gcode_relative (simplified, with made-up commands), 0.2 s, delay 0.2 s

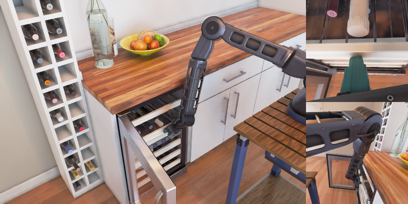R 727 370 587, 66 14 -74, 21 -98 0, 0. Camera -268 1138 1651, 68 -47 -56, -59 -81 -4

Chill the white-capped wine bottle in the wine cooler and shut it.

G91 G1 X13.3 Y-0.1 Z-0.2 A-0.1 B-0.3 C0.1 S0.0
